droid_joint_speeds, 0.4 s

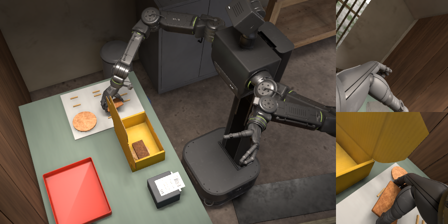R joints 88 49 -111 87 71 -39 46, 605 -246 77, -10 9 -99, 99 11 -9, 81, tips 13 -9 104, 17 88 104, 3 86 105, -10 85 102, -24 83 88. L joints 52 115 -21 138 -138 70 -17, 427 427 549, 99 -5 -11, -6 -100 -5, 81, tips 13 10 103, 18 -89 104, 3 -90 105, -11 -90 102, -24 -88 86. Torso joints 781. Base. Camera 902 820 1547, -29 -50 -82, -89 46 3

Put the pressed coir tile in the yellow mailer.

[0.16, -0.27, 0.08, 0.20, 0.16, -0.35, 0.32, 0.15, -0.003, -0.004, -0.001, 0.002, 0.002, 0.001, 0.000, -0.004, 0.003, 0.000, -0.004, 0.001, 0.000, 0.000, 0.000, -0.01, -0.01, 0.00, -0.01, 0.00, 0.00, 0.00, 0.00, 0.000, 0.000, 0.000, 0.000, 0.000, 0.000, 0.000, 0.000, 0.000, 0.000, 0.000, 0.000, 0.000, 0.000, 0.000, -0.001, 0.000, 0.000, 0.000]
